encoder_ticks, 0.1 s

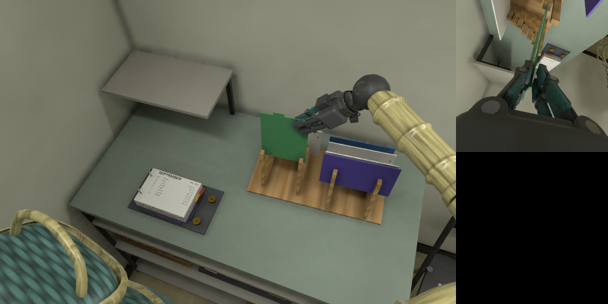R joints 113 49 69 94 -38 -62 117, 783 -140 370, -5 68 -73, -100 -7 0, 12. Torso joints 710. Base. Camera 91 -293 1213, 51 31 -80, 39 -92 -11
3331,2604,2833,3120,1617,1346,3378,12,710,0,0,2048

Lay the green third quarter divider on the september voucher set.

3404,2543,2773,3123,1523,1303,3464,12,711,0,0,2048
